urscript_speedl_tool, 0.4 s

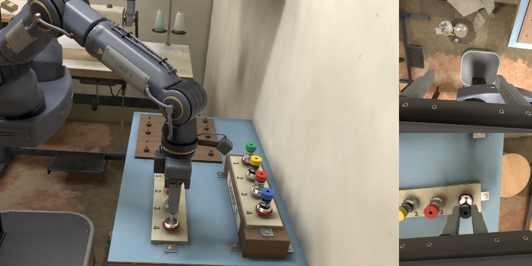R 2 521 695, 0 100 0, 6 0 -100, 19. L -201 327 1464, 0 100 0, 9 0 -100, 110. Base. Camera 1451, 5 46 89, 99 -11 0

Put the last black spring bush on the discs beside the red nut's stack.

speedl(in_tool([0.001, 0.001, 0.025, 0.00, 0.00, 0.00]), a=5) # right
rq_move(223) # right
speedl(in_tool([0.000, 0.000, 0.000, 0.00, 0.00, 0.00]), a=5) # left
rq_move(0) # left
set_base([0.000, 0.000, 0.000])
